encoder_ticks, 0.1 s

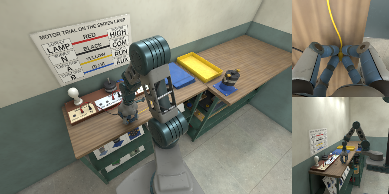R joints 21 -30 20 136 -7 24 -128, 480 22 21, -1 12 -99, -77 64 9, 16, tips 0 -17 157, 17 0 157, 0 18 157, -17 0 157. Torso joints 579. Base. Camera 11 129 749, 60 -29 -74, -44 -90 0
2288,1709,2271,3593,1964,2323,590,16,0,-17,157,17,0,157,0,18,157,-17,0,157,579,0,0,2048

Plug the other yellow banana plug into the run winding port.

2288,1709,2271,3593,1964,2323,590,8,0,-12,157,12,0,157,0,14,157,-12,0,157,579,0,0,2048
